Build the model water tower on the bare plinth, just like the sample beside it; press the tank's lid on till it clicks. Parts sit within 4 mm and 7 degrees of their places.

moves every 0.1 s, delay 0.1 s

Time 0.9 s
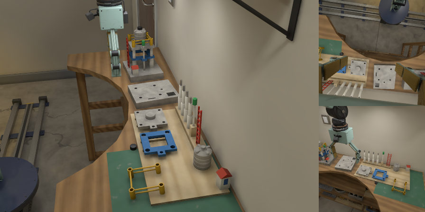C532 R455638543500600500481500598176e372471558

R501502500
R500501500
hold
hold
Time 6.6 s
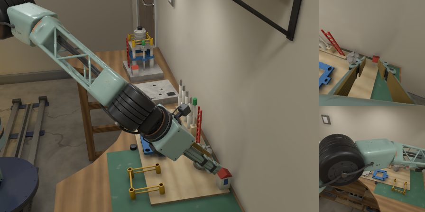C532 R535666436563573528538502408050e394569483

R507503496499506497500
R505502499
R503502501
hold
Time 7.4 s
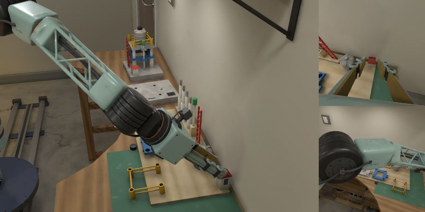C532 R538668435567570522531500405050e394567484

R513514504
R511511503
R508507501
R505506501499501499472
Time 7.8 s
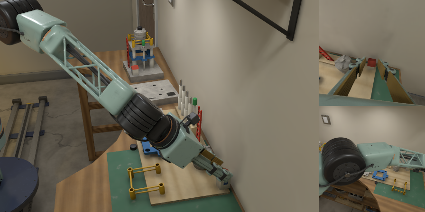C532 R544673436567571523532500405050e397574484

hold
R500501501500500500500
R500500500
hold
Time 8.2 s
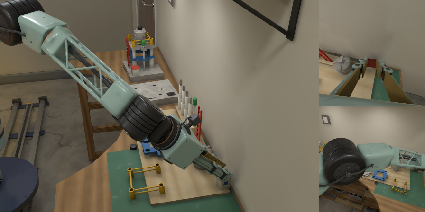C532 R544674437567571522531500405034e398575485

hold
R500499500
R500492500
R499482501
R497468503
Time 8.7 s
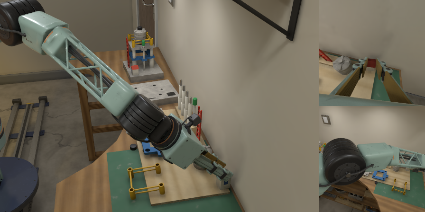C532 R545673436567571522531500405033e398575485

R495457507500500501500
R490453515499500502500
R485458524499500503500
R478473536499500504500
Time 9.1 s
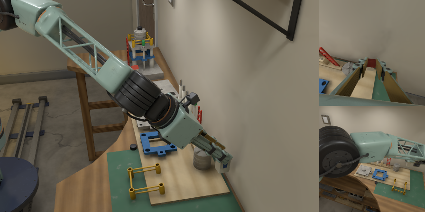C532 R542657440567571521531499405033e394562489

R471487546499499506500
R468499553499499506500
R467505556499499507500
R469507560
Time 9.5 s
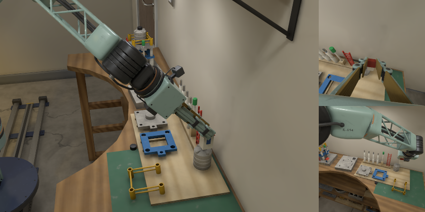C532 R530649458565574519530498405033e386538502

R471505563
R474502565
R477500565502498502500
R480498565502499500500
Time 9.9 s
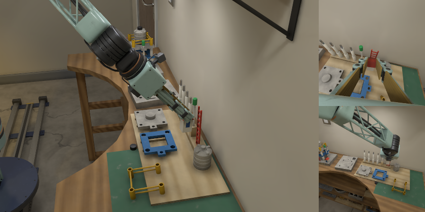C532 R517651485563576518529498404033e379520518

R482497566502499499500
R485498568503498498500
R488499567503498498500
R491500568
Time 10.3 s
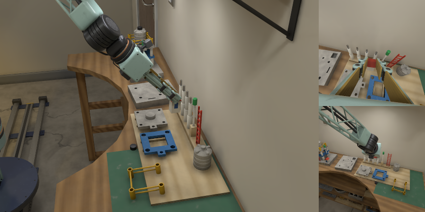C532 R509650513565574518529498404033e374509533

R494502568502499499500
R498504568
R502507567501499499500
R504512566
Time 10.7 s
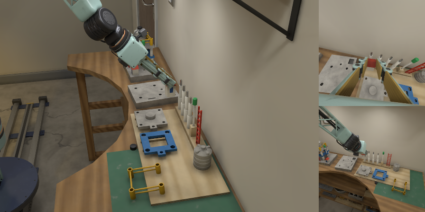C532 R506651543567571520529499404033e372503548

R505518562
R504525546
R502528529
R501523513502499499500
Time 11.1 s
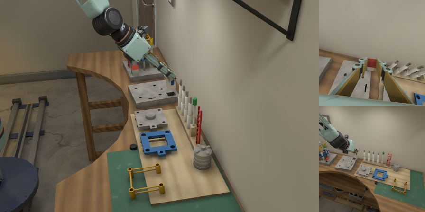C532 R508659569567572519529499404033e378506562

R500516505
R499509500
R500506500
hold
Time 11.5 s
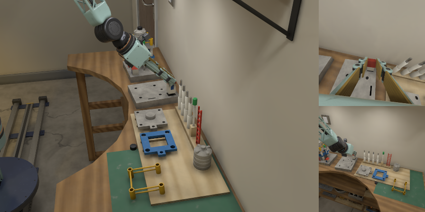C532 R508666572568571521530500405033e383510563

R500500500
hold
hold
R500500500
hold
hold
R500500500
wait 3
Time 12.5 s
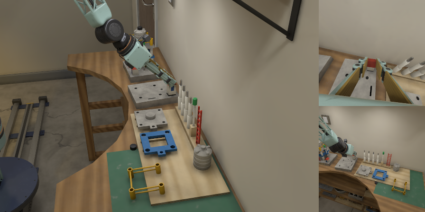C532 R508667573567571521530500405033e384511563

hold
R499501499499500499500
R499503499
R500505500
R500506500
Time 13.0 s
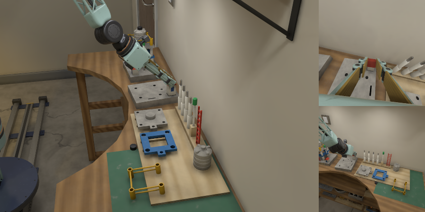C532 R508668572568570520530499405033e384511563

R500507500
R500509500
R500500500
hold
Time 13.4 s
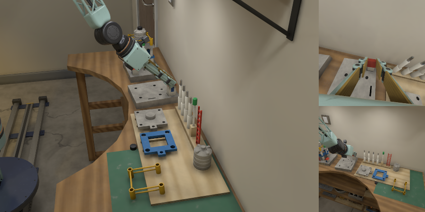C532 R508668572569570520530498405033e385511563

hold
hold
hold
hold
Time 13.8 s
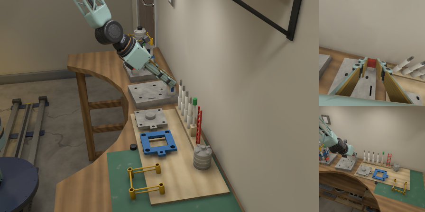C532 R508669572568570521530499405033e385511563

R500498500
R500496500
R499496500
hold
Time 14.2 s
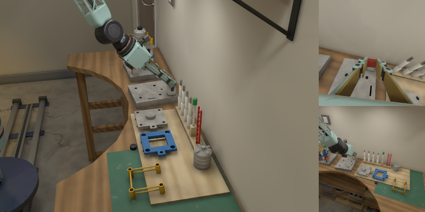C532 R508668572568570520530499405033e384511563

R500498500
hold
hold
hold
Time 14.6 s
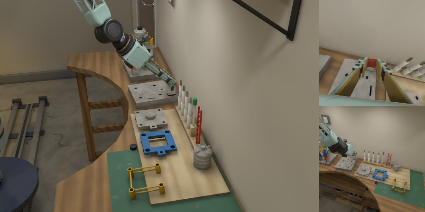C532 R508667572568570520530499405033e384510563

hold
R500500500
R500501500501500499500
R500502500
R500504499501500499500
R499506500
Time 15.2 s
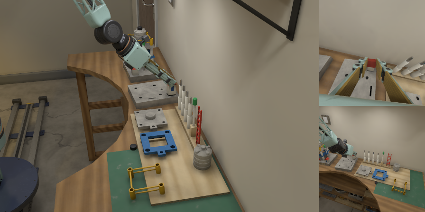C532 R508668572569570521530499405033e384511563

R500506500
R500507501
R500510501
R500500500
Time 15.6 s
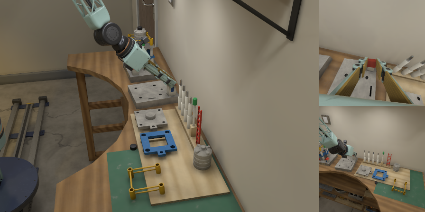C532 R508668572569569521530499404033e385512563

hold
R500500500
hold
hold
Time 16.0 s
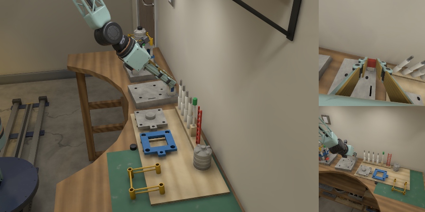C532 R508668572569569521530500405033e385511562

hold
R500499501
R500497501
hold
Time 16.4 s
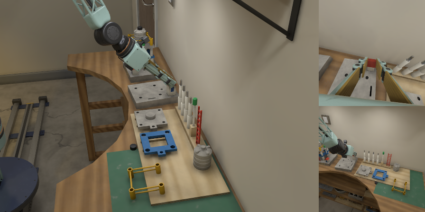C532 R508668572569569521530500404033e385511562

R500497500
hold
hold
hold
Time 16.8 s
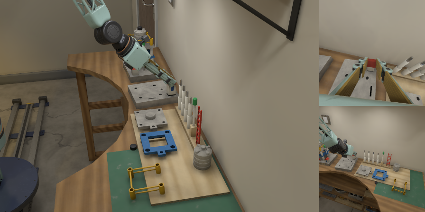C532 R508667572569569521530500405033e384511563

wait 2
R499500500
R499500500501499499500
R499502500
R500504500
R500506500
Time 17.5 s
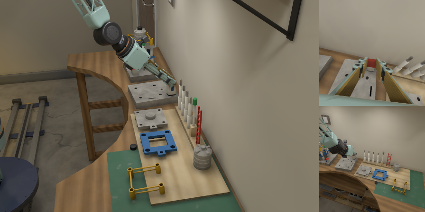C532 R508667572569569522530500405033e384511562

R500506500
R499506500
R499505500
R500505500
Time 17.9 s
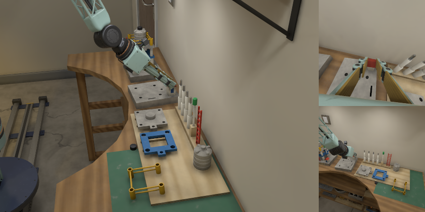C532 R508670572569568523531500405033e386513562

R500505500
R500505500
R500503500
hold
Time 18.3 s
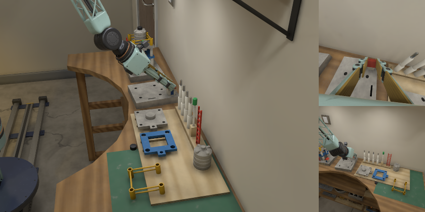C532 R508673572569568523531500405033e388514561

hold
R500500500500500500510
hold
hold
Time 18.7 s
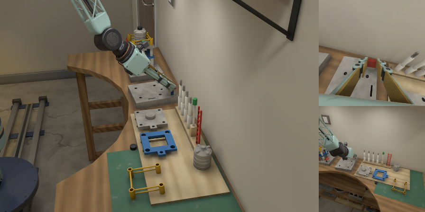C532 R508673572569568523531500405035e388514561

hold
R498498499
R493493498
R487489495500497500500
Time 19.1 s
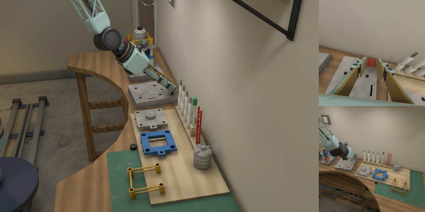C532 R507672572569568523531500405043e387514561

R480488490499492501500
R475491485499488503500
R475496484499485504500
R478502484499483504500
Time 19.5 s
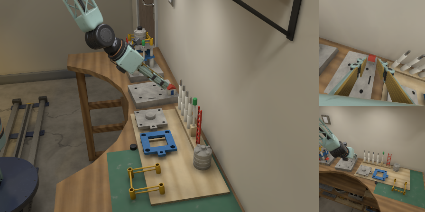C532 R498667567565570530542499409043e381509556

R479506485499483504488
R479507484499481504500
R479509483498479505500
R479511482497478505500
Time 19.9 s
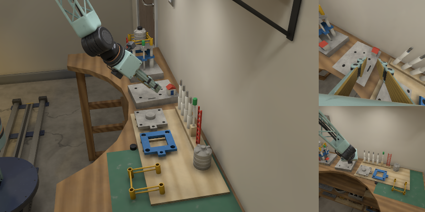C532 R490669562554573542562499421042e380510546

R482509483496477505500
R485509484495475505500
R488507484493473506500
R493503485490471506500
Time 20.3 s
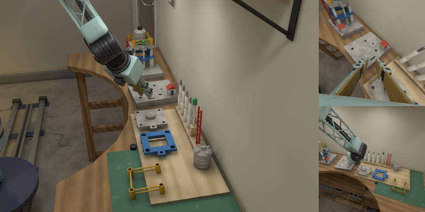C532 R482673555533579552584499446031e383515537

R501498487488469505500
R509494490486469504500
R515491493484470502500
R519487496483470500500
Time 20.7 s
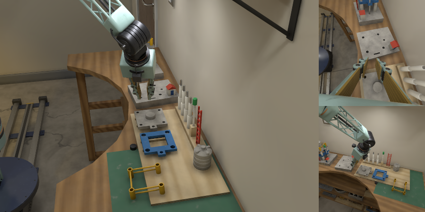C532 R482672549505588547599500489031e391522538

R522484497482471498500
R523482498482471496500
R522481499482471494500
R522481499482472491500
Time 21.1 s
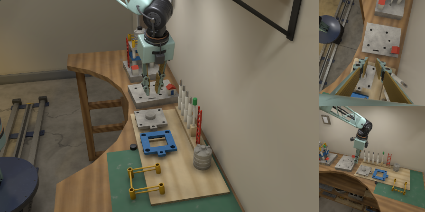C532 R492664547492598520593500538031e397526550

R522479499482473489500
R521477499483473487500
R522478500484473485500
R521477501486473483500
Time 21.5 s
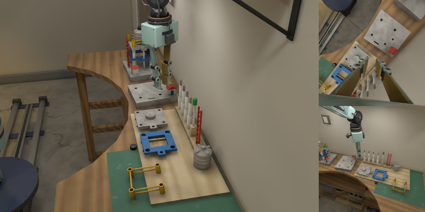C532 R501655547505600495570500572031e393519562

R521478501488474482500
R518482500491477484500
R515488500493482487500
R511494499496488490500
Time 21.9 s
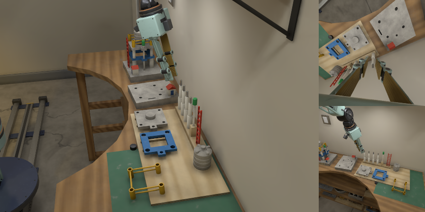C532 R510647547531594487539500592031e382509567

R508499500498494494500
R505503499499497497500
R503504500500499499500
hold
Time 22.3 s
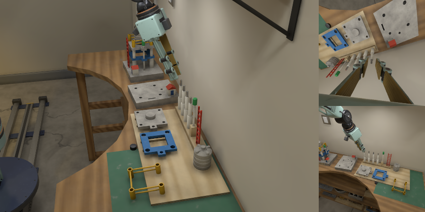C532 R513647547539591487531500595031e380507567

R500501500
hold
hold
R500500500
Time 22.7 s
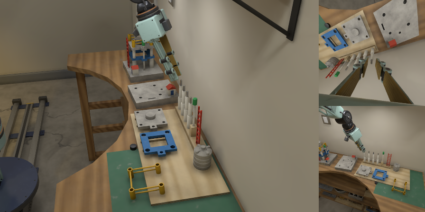C532 R513647547539591487531500595031e380507567

hold
R502504500
R505511499
R508520497
R511526496
R512526496
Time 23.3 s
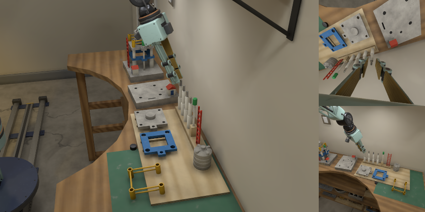C532 R515652546539591487531500595031e383510566

R510521497
R506514498
R503508499
R502505500500500499469
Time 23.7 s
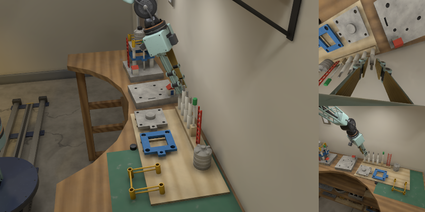C532 R519661545539591487531500595031e390516565

hold
hold
hold
hold
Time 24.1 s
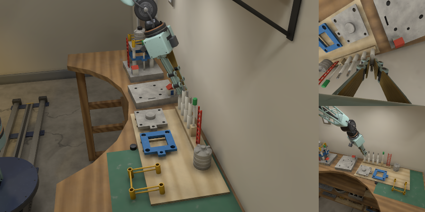C532 R519663545540591487531500595014e391517565

hold
R500497500
R500490500
R499482500
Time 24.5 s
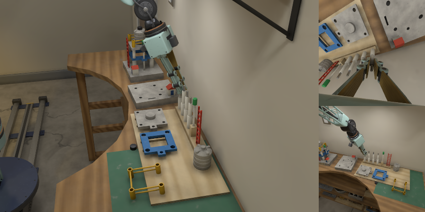C532 R520662545540591487531500595014e390516565

R499477501
R495477506500501501500
R485480517501503503500
R475484530501506504500
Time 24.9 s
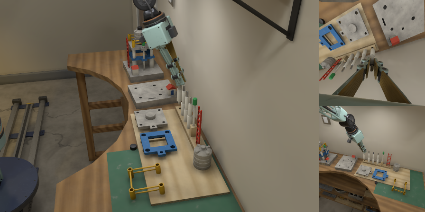C532 R518652547539591487532499595014e386512566

R467491541501509504500
R462499548500513504500
R463506549500516502500
R467510549500516501500
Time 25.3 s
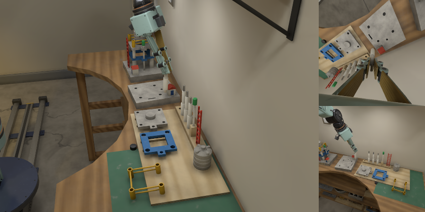C532 R503649565534592483547500588014e378505576

R474508552499515500500
R481504553499513500500
R489503544499509500500
R494505531499506500500
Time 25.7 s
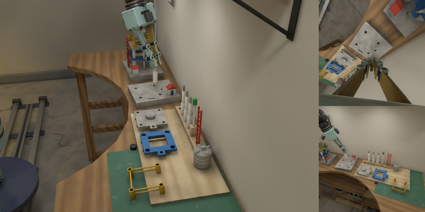C532 R493652587531591474564500577014e374503591

R498507518500503500500
R500507508
R500505503
R499504501
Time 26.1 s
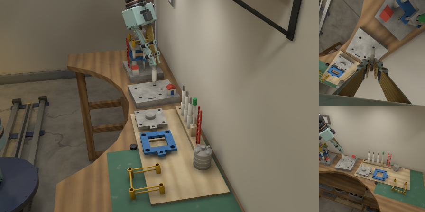C532 R492654594530591471567501574014e375505598

hold
R500501500500500499500
hold
hold
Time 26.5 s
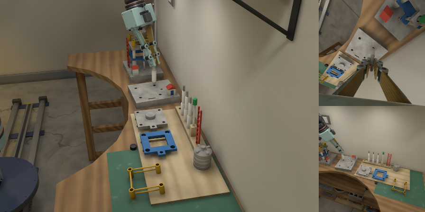C532 R492655594531591472567500574014e375505598

hold
R500500500
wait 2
R500500500
R500502500
R500504500501501500500
R500505500
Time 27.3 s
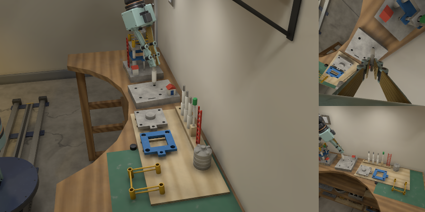C532 R492656594531591472567500574014e376505598

R500505500
R500505500
R500505500
R500505500
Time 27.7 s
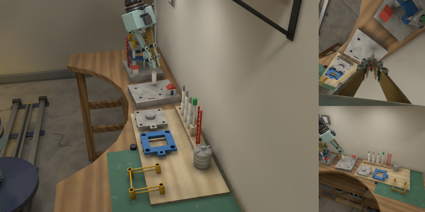C532 R492658594531591472568499573014e377506598

R500505500
R500505500
R500505500
R500504500
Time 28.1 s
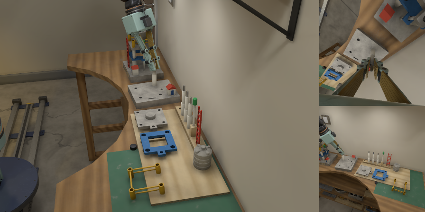C532 R492661594531591472568499573014e378507598

R500502500
hold
hold
R500501500500500500510
hold
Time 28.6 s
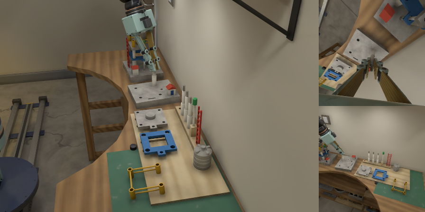C532 R492661594531591472568499573014e378507598

hold
hold
R499496501
R497489503
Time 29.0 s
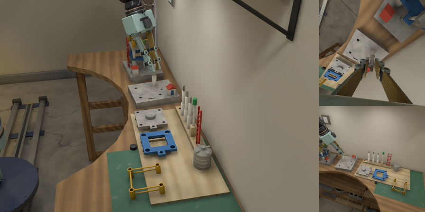C532 R492662594531591472568499573024e378507598

R495477505
R493465507
R494458505500500499500
R499457500499501499500
